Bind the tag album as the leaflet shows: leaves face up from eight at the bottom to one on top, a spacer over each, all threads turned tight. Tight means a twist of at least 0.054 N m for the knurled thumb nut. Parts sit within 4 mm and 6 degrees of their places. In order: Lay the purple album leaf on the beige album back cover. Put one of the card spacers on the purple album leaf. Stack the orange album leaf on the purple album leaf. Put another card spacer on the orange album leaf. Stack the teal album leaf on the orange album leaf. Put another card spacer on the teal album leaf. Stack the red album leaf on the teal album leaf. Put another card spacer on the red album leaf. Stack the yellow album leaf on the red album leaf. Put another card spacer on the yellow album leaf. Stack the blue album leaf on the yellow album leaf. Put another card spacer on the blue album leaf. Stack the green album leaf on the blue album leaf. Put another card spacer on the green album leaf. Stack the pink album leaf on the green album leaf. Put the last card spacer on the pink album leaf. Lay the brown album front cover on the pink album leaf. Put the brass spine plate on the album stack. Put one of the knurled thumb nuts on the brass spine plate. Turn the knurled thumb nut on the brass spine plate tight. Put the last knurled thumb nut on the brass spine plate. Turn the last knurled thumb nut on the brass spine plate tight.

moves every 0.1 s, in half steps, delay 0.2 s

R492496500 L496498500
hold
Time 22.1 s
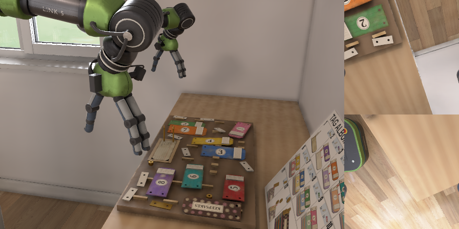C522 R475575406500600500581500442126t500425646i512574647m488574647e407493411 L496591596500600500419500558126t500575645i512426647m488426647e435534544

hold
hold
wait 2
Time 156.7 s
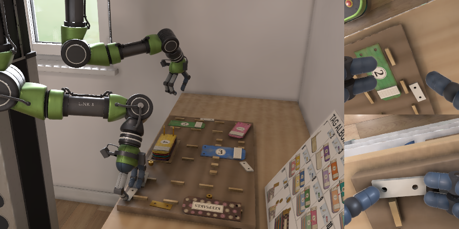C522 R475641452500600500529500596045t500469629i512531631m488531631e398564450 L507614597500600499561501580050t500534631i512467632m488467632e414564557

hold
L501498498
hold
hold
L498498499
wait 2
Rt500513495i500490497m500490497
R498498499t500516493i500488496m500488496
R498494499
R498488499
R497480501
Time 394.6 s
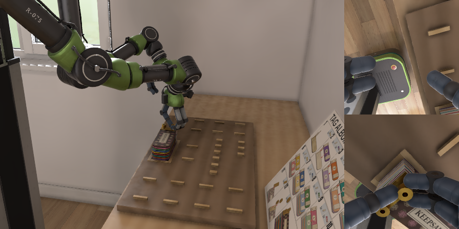C522 R503627534501600499559499419006t500489631i512511632m488513631e446555466 L491614590500600500585500447054t500536633i512465634m488465634e419577536

R500496500503650499500t500506496i500495497m500495497
R500496500504626497500t500501501i500500501m500501501
R499496502505592496500t500498501i500503501m500504501
R499496502505556496500t500497501i500504501m500505501
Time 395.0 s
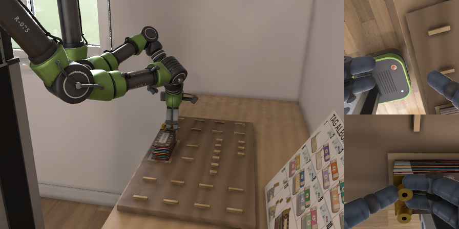C522 R503627533499600498481498402004t500489629i512510630m488510630e435564461 L490614590500600500585500447054t500536633i512465634m488465634e419577536

Rt500496500i500505500m500505500
Rt500496500i500504500m500504500
Ri500504500m500501500
hold
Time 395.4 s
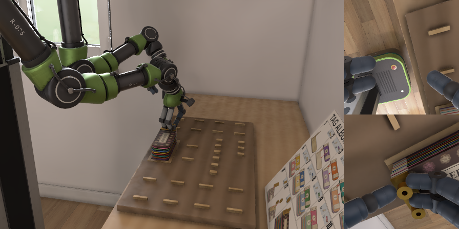C522 R504626534500600500444500417011t500486630i512514632m488515631e431566459 L491614590500600500585500447054t500536633i512465634m488465634e419577536

Rt500499500i500501500
R499498497500484500500i500499500
R497500496498444499500i500499499
R497500496497404501500t500500499i500499499
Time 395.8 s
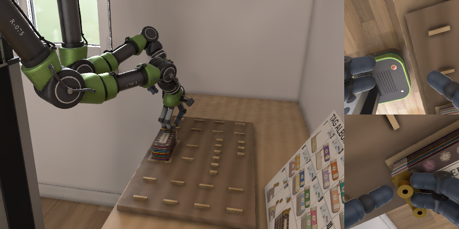C522 R504626534500600500443500418017t500483630i512517632m488516631e431566459 L491614590500600500585500447054t500536633i512465634m488465634e419577536

R496498498500368500500i500499499
R496498500502350501500
R497496501504338502500
R495496502504340502500t500504500i500496500m500495500
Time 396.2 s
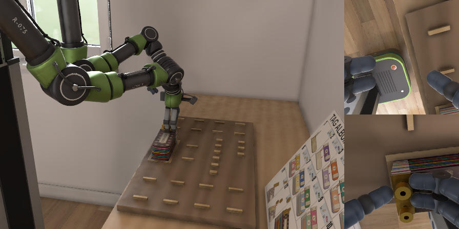C522 R503627533500600498489498401016t500483629i512516631m488516631e435564460 L490614590500600500585500447054t500536633i512465634m488465634e419577536

R495494502505362503500t500505500i500495500
R493494501503402504500i500495500m500495500
R496494500503482504500t500505500i500495500
R498496499501562503500t500501500i500499500m500499499
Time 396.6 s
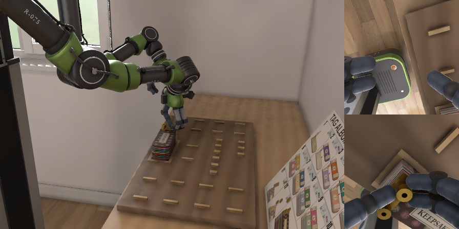C522 R503627533501600499564499423009t500487629i512513631m488513631e446555466 L491614590500600500585500447054t500536633i512465634m488465634e419577536

R498498499500622500500t500504497i500497498m500496497
R499498497500650500500t500507494i500495496m500493495
R498496499501660498500t500507495m500493496
R498496499503658499500t500505497i500497498m500495498
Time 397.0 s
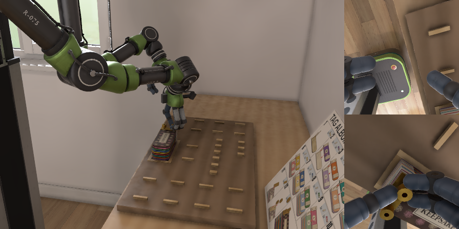C522 R504627534500600499541499409006t500488629i512510630m488512631e445556465 L491614590500600500585500447054t500536633i512465634m488465634e419577536

R499496502504636497500t500502500i500499500m500499500
R499496502505602496500t500499501i500502501m500501501
R497496501504530497500t500497500i500503501m500503500
R496496500504456497500t500496500i500504501m500504500
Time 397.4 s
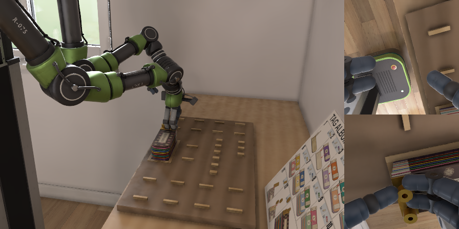C522 R504627533499600498463498407005t500488629i512509630m488511631e434564460 L490614590500600500585500447054t500536633i512465634m488465634e419577536

R496498500501396498500i500503500
R496500500501362498500i500502500
R497498501503344499500
R496496503504336502500i500499500m500499500
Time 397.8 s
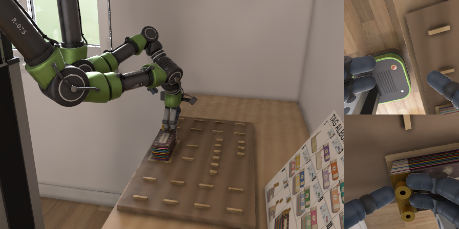C522 R503627533500600498482498402013t500485629i512514630m488515631e434565460 L490614590500600500585500447054t500536633i512465634m488465634e419577536

R495494502504352502500t500504501i500495500m500495500
R495492502503380504500
R494494499503450504500t500505500i500495500m500495500
R498496499501532503500t500505500i500499500m500500499
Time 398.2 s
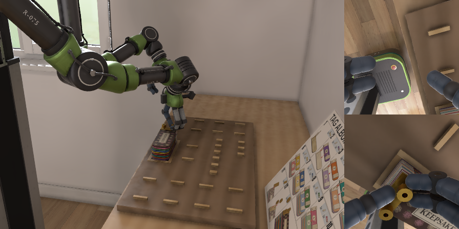C522 R503627533501600499559498420010t500486630i512512631m488513631e445556466 L491614590500600500585500447054t500536633i512465634m488465634e419577536

R498498499500602500500t500503498i500498498m500497498
R499498497500642500500t500506495i500495496m500494496
R498496499501658498500t500509492i500492495m500490495
R498496499503662499500t500509493
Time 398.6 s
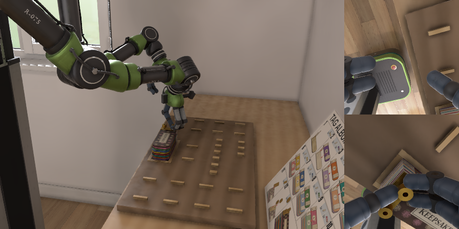C522 R503627534500600499548499412006t500489630i512510631m488513631e446555466 L491614590500600500585500447054t500536633i512465634m488465634e419577536

R499496502504646497500t500505498i500496499m500497499
R500496500504620497500t500499501i500501501m500502501
R499496502504560497500t500498501i500502501m500503501
R497496501504484497500t500497500i500504500m500504500
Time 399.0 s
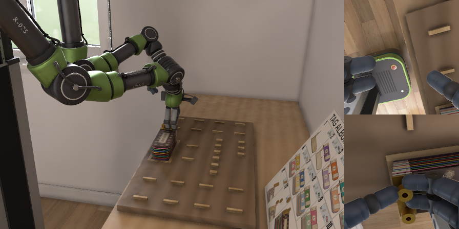C522 R504627533499600498469498405004t500489629i512509630m488511630e435564460 L490614590500600500585500447054t500536633i512465634m488465634e419577536

R496498500501418498500t500497500i500504500m500504500
R496498500501374498500
R497498501503350499500i500502500m500501500
R497496501504338500500t500499500
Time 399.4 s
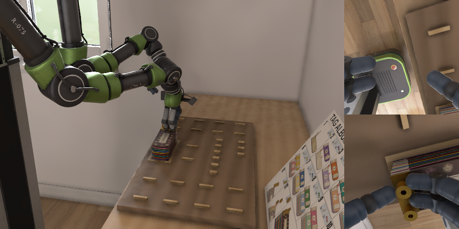C522 R503627533500600498484498401013t500485629i512514631m488516631e435564460 L491614590500600500585500447054t500536633i512465634m488465634e419577536

R497494501504342502500t500505500i500495500m500494499
R495494502504368502500i500495500
R494494499503416504500t500505500i500495500m500495500
R496496500501500503500t500501500i500499500m500499500
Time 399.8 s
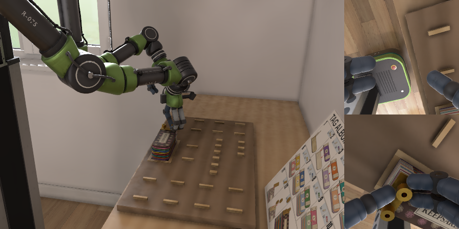C522 R503627533501600499554498416009t500487630i512512631m488514631e444557465 L491614590500600500585500447054t500536633i512465634m488465634e419577536

R498496499499576502500t500504497i500496498m500496498
R498498499500630500500t500508494i500493496m500493496
R498496499501654498500t500510493i500492495m500491495
R498496499503660499500m500492495
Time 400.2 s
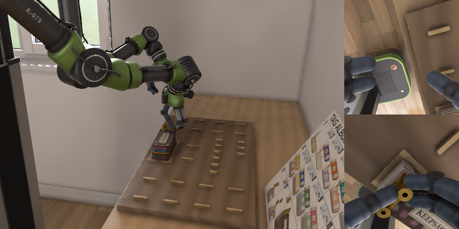C522 R503627534500600499555499416005t500489629i512510631m488512631e447554467 L491614590500600500585500447054t500536633i512465634m488465634e419577536

R500496500504654497500t500507496i500495498m500494497
R500496500505630498500t500502499i500499500m500499500
R499496502505600496500t500499501i500502501m500501501
R499496502504562497500t500497500i500503500m500503500
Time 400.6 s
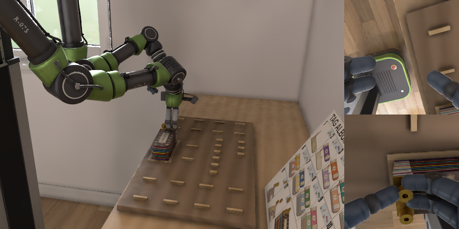C522 R504627533499600498476498403003t500490628i512509630m488511630e436563461 L490614590500600500585500447054t500536633i512465634m488465634e419577536

R499496502502534496500t500497500i500504500m500504500
Rt500497499m500503499
Ri500503500
hold
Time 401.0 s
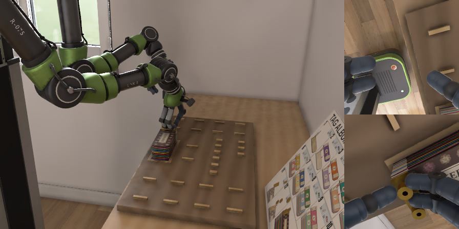C522 R504626534499600500444500417011t500486629i512513631m488515631e431566460 L491614590500600500585500447054t500536633i512465634m488465634e419577536

Rt500499500
R496500498500490500500
R496500495500452500500i500500499
R496500495500410500500m500499500
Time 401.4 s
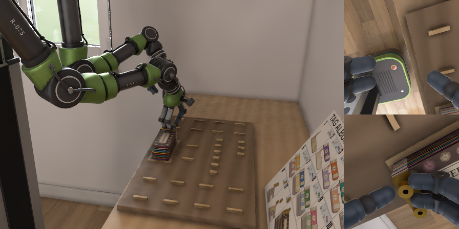C522 R504626534500600500443500418014t500485628i512515631m488516630e431566460 L491614590500600500585500447054t500536633i512465634m488465634e419577536

R496498498500374500500
R496498500502352501500
R497496501502340501500t500499501i500501501
R495496502504336502500t500501501i500499501m500498500
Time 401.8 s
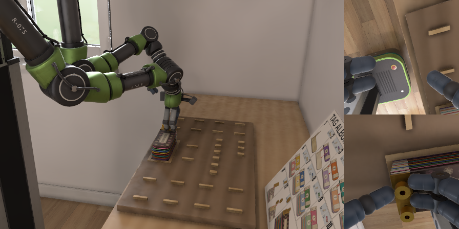C522 R503627533500600498485498401014t500484629i512515630m488515630e434564460 L490614590500600500585500447054t500536633i512465634m488465634e419577536

R495494502505356503500t500504501i500496501m500495500
R493494501504390505500i500495500
R496494500503466504500t500505500i500495500m500495500
R498496499502548501500t500501500i500499500m500499500
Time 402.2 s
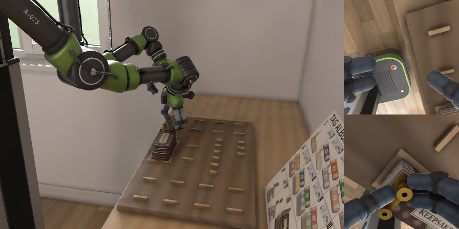C522 R503627533501600499562499422010t500486630i512513631m488513631e446556466 L491614590500600500585500447054t500536633i512465634m488465634e419577536

R498498499500612500500t500503497i500498498m500497498
R500498500500646500500t500507494i500495496m500494496
R498496499500656500500t500508494
R500496500503658499500t500508495i500494497m500494497
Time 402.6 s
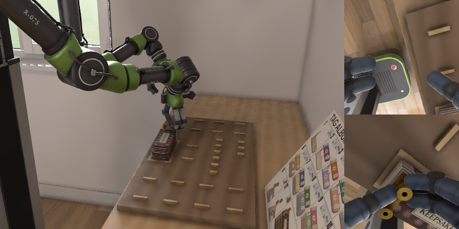C522 R503627533500600499545499411006t500488629i512511630m488512631e445556466 L491614590500600500585500447054t500536633i512465634m488465634e419577536

R500496500504640497500t500506497i500496498m500496498
R500496500505614496500t500501499i500500499m500500499
R497496501504552497500t500496501i500504501m500504501
R497496501502476496500t500495501i500505501m500505501
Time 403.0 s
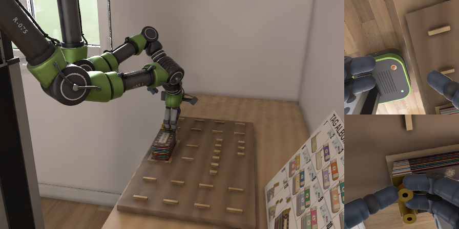C522 R504627533499600498467498406004t500489628i512510629m488510630e435564460 L490614590500600500585500447054t500536633i512465634m488465634e419577536

R496498500501412498500t500495501i500505501m500505501
R496498500500370500500m500503500
R497498501502348501500m500501500
R497496501504338502500i500499500
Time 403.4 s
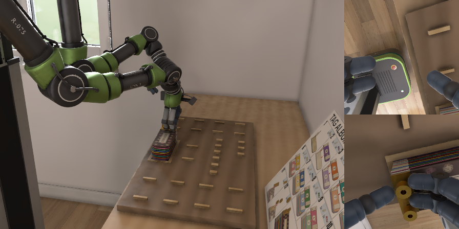C522 R503627533500600498485498401016t500483629i512516631m488516631e435564460 L490614590500600500585500447054t500536633i512465634m488465634e419577536

R496494500504344502500t500505500i500495500m500495500
R493494501505370503500
R493494501504424502500t500505500i500495500m500495500
R496496500502508501500t500505500i500495500m500498500
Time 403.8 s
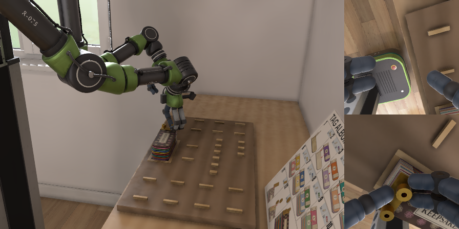C522 R503627533501600499555498417012t500485629i512514631m488514631e444557465 L491614590500600500585500447054t500536633i512465634m488465634e419577536

R498496499500582500500t500505500i500500499m500500499
R500498500500632500500t500501499i500498499m500498499
R500498500502654501500t500505496i500496497m500494497
R500498500502658501500t500508493i500492495m500491495
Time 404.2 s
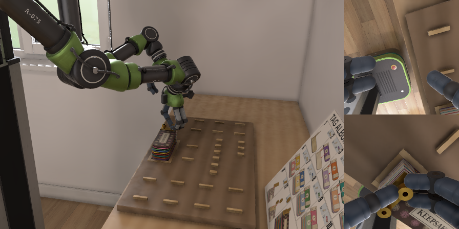C522 R503627534501600499553499415006t500489630i512512631m488513631e446555467 L491614590500600500585500447054t500536633i512465634m488465634e419577536

R498496499503650499500t500507495i500494497m500494497
R500496500504626497500t500502500i500499500m500499500
R499496502505588496500t500498501i500502501m500503501
R497496501504514497500t500497501i500504501m500504501
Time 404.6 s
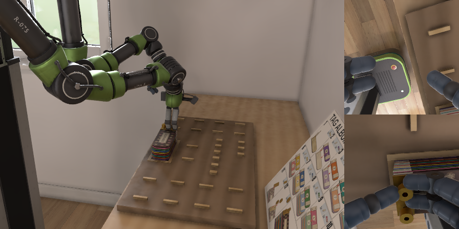C522 R504627533499600498475498403004t500489628i512510630m488510630e436563461 L490614590500600500585500447054t500536633i512465634m488465634e419577536

R496498500501444498500t500496500i500505500m500505500
R496498500501388498500i500504500m500504500
R496498500501358498500i500503500m500502500
R497496501504342500500t500499500i500501500
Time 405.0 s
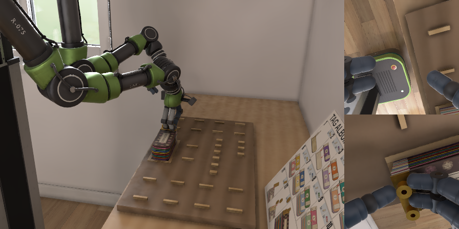C522 R503627533499600499468498405012t500486630i512515631m488515631e433565460 L490614590500600500585500447054t500536633i512465634m488465634e419577536

R496496500504338502500t500503500i500497500m500497500
R496494500505356503500t500505500i500494500m500494500
R493494501503388504500t500505500
R496494500503466504500i500494500m500494500
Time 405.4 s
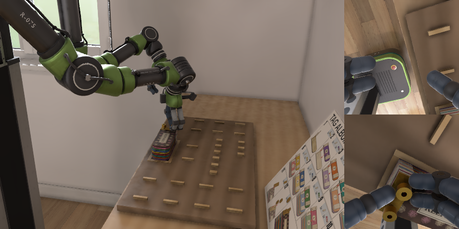C522 R503627533501600499547498412012t500486630i512515631m488515631e442559464 L491614590500600500585500447054t500536633i512465634m488465634e419577536

R498496499501548503500t500502499i500498499m500498499
R498498499500614500500t500506496i500496497m500495497
R498498499500646500500t500509493i500494495m500493495
R498496499501656498500t500510492i500493495m500492494
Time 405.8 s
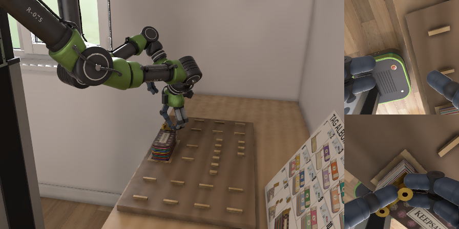C522 R503627534500600499560499420006t500488630i512511631m488512632e448553468 L491614590500600500585500447054t500536633i512465634m488465634e419577536

R498496499503656499500t500509494i500494497m500493496
R500496500504640497500t500504498i500498499m500497499
R500496500504614497500t500499501i500501501m500501501
R499496502505580496500t500498501i500503501m500502501
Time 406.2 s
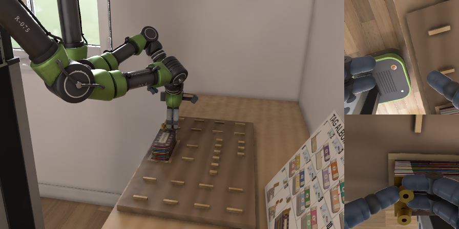C522 R503627533499600498484498401003t500490628i512509629m488511630e437563461 L490614590500600500585500447054t500536633i512465634m488465634e419577536

Rt500497500i500504500m500503500
Rt500496500i500504500m500504500
Ri500503500
Ri500502500m500502500
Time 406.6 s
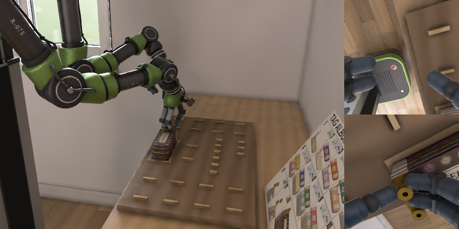C522 R504627534500600500445500417010t500487629i512513630m488514631e431566460 L491614590500600500585500447054t500536633i512465634m488465634e419577536

hold
hold
R496500498500474500500
R496500498499432502500
R496500498499390502500
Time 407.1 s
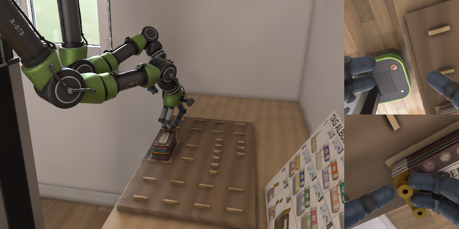C522 R504626534500600500443500418015t500484629i512515630m488516631e431566460 L491614590500600500585500447054t500536633i512465634m488465634e419577536

R496498498500362500500
R496498500502346501500t500499500m500499499
R496496500504338502500
R495494502505344503500t500505500i500495500m500495499
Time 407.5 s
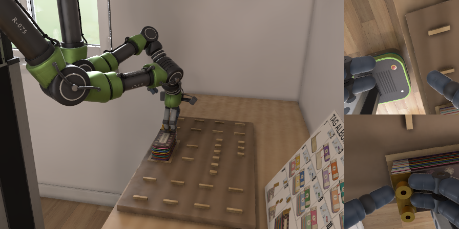C522 R503627533500600498485498401015t500484629i512515630m488516631e435564461 L490614590500600500585500447054t500536633i512465634m488465634e419577536

R495494502505370503500t500505500m500495500
R495494502504424502500t500505500m500495500
R496496500502508501500t500501500i500495500m500501500
R498496499499582502500t500503498i500498499m500498499
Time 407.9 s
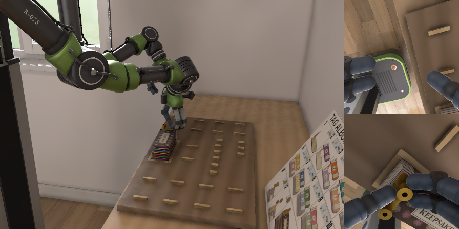C522 R503627533501600499562499421009t500487629i512513630m488513630e447554467 L491614590500600500585500447054t500536633i512465634m488465634e419577536

R499498497500632500500t500506496i500496497m500495497
R499498497502654501500t500508494i500495496m500492496
R498496499503658499500
R500496500503650499500t500505497i500497498m500496498
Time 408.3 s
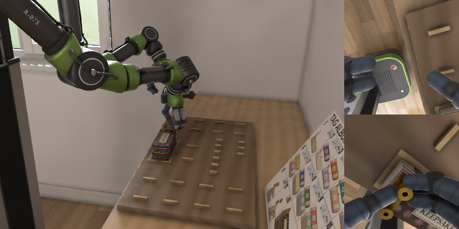C522 R503627534500600499545498411006t500488629i512510630m488512631e444557465 L491614590500600500585500447054t500536633i512465634m488465634e419577536

R499496502504626497500t500501500i500499500m500499500
R499496502504588497500t500499501i500501501m500502501
R497496501504514497500t500498500i500503500m500504500
R496498500501444498500t500497500i500504500m500504500
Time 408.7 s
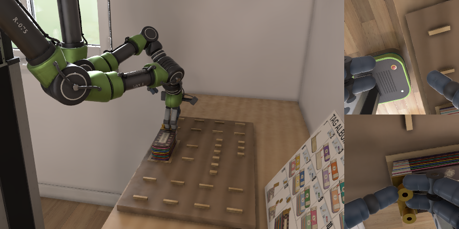C522 R504627533499600498467498406005t500489628i512510630m488511630e434564460 L490614590500600500585500447054t500536633i512465634m488465634e419577536

R496498500501388498500
R496498500501358498500t500498500m500501500
R497496501503342499500
R497496501504338502500t500502500i500498500m500498500
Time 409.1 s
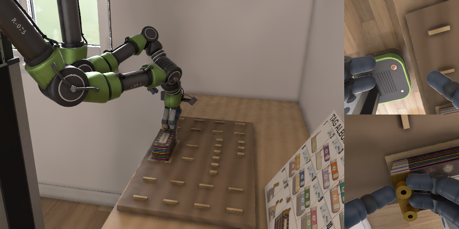C522 R503627533499600498476498403012t500486629i512514630m488515631e434564460 L490614590500600500585500447054t500536633i512465634m488465634e419577536

R496494500505356503500t500504500i500496500m500495500
R493494501504388505500
R496496500503466504500t500504500i500496500m500495500
R497496501501548503500t500501500i500499500m500499500
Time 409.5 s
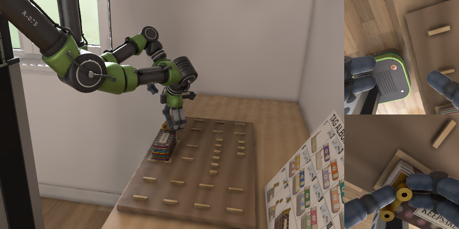C522 R503627533501600499555498417010t500487629i512513630m488514631e446556466 L491614590500600500585500447054t500536633i512465634m488465634e419577536

R498498499500614500500t500504497i500496498m500496497
R498496499500646500500t500508494i500494496m500493495
R498496499501656498500t500510493i500493496m500492495
R500496500503656499500t500508495
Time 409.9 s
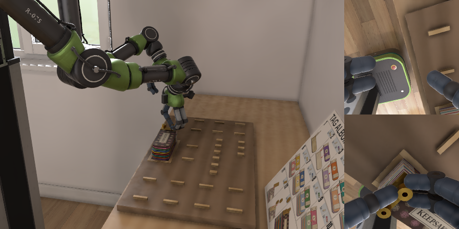C522 R503627534500600499553499415006t500488629i512511630m488512631e446556466 L491614590500600500585500447054t500536633i512465634m488465634e419577536

R500496500504640497500t500504498i500498499m500497499
R500496500504614497500t500499501i500501501m500501501
R499496502504552497500t500498500i500502500m500502500
R497496501502476496500t500497500i500503500m500503500
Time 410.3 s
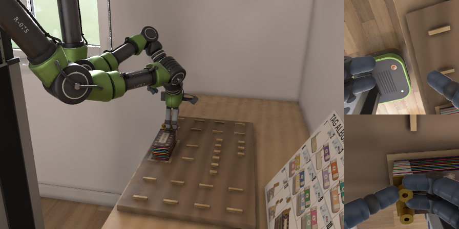C522 R504627533499600498475498403004t500489628i512510629m488511630e435564460 L490614590500600500585500447054t500536633i512465634m488465634e419577536

R496498500501412498500t500497500i500503500m500503500
R496498500501370498500m500502500
R497498501503348499500t500499500i500502500
R496498503504338502500i500501500
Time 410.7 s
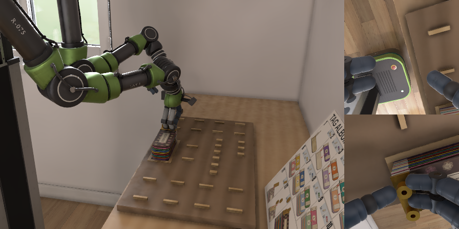C522 R503627533500600499468499405011t500486629i512513630m488514630e434565460 L490614590500600500585500447054t500536633i512465634m488465634e419577536

R495496502504344502500t500504501i500496501m500495500
R493494501504370502500
R494494499504424502500t500504501i500495500m500495500
R496494498501508503500t500501499i500499499m500499499
